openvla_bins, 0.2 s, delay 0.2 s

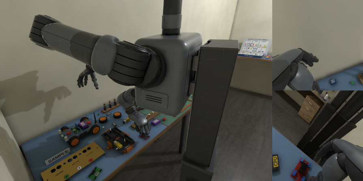R 33 242 860, 4 91 42, 75 25 -61, 39, tips 19 19 124, 26 74 125, 6 74 125, -13 38 67. L -296 -30 956, 4 91 42, 86 19 -48, 96, tips 17 13 122, 29 -106 123, 6 -107 125, -18 -107 121. Base. Camera 632, -4 -91 -42

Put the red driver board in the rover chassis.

128 128 128 128 128 128 61 128 128 128 128 128 128 128 119 123 128 128 128 128 128 128 128 128 128 255 128 128 128 128 128 128 128 128 128 128 128 128 128 128 128
